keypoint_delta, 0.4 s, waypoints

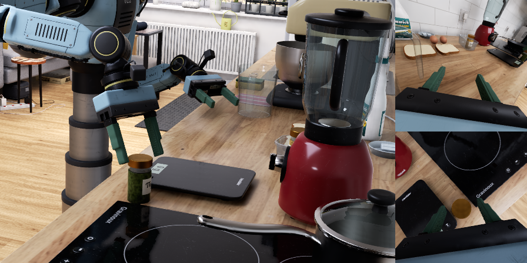R -82 364 1066, 34 88 -35, -72 0 -69, 72. L 96 391 1627, 54 26 -80, -83 -1 -56, 72. Camera 1368, 2 28 96, 100 -7 0

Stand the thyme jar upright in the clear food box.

R500510500 L500500500
